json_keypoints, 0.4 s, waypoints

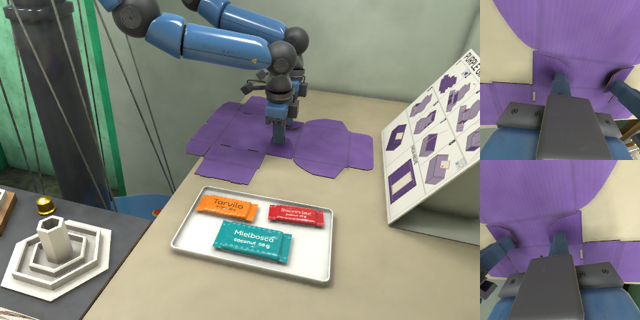R 575 -40 31, 6 15 -99, -3 -99 -15, 0. L 579 89 23, 4 -16 -99, -3 -99 16, 0. Base. Camera 675 -865 483, -20 82 -54, 96 26 4
{"right": {"points": [567.9, -58.6, 149.6, 575.1, -30.5, 32.8, 574.6, -50.2, 29.7]}, "left": {"points": [573.7, 107.8, 141.7, 578.8, 79.1, 24.9, 579.4, 98.9, 21.8]}, "base": [0.0, 0.0, 0.000]}

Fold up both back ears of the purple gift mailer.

{"right": {"points": [554.3, -68.5, 162.5, 561.5, -42.1, 45.2, 560.9, -61.9, 42.4]}, "left": {"points": [556.8, 126.0, 169.2, 562.2, 99.8, 51.8, 562.8, 119.6, 49.1]}}
